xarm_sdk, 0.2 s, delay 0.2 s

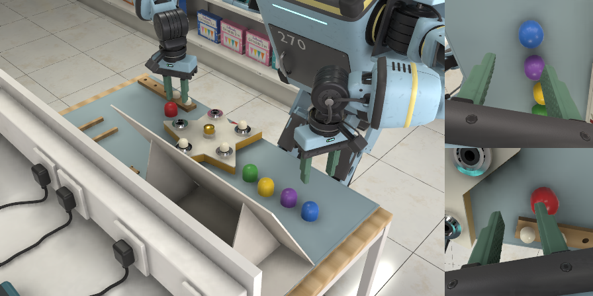R 411 -201 85, 0 2 -100, 40 -91 -1, 35. L 432 283 118, 0 0 -100, 92 -39 1, 51. Base. Camera 1117 694 809, -55 -56 -62, -71 71 -1
right.set_servo_cartesian([410.6, -201.2, 85.2, -179.3, -0.5, 23.8])
right.set_gripper_position(271)
left.set_servo_cartesian([432.2, 283.0, 118.0, 179.7, 0.1, 67.2])
left.set_gripper_position(396)
base.move(0.0, 0.0, 0.0)

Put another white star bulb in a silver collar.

right.set_servo_cartesian([360.5, -269.6, 78.1, -179.8, -0.5, 65.4])
right.set_gripper_position(275)
left.set_servo_cartesian([432.2, 282.9, 118.1, 179.7, 0.0, 67.2])
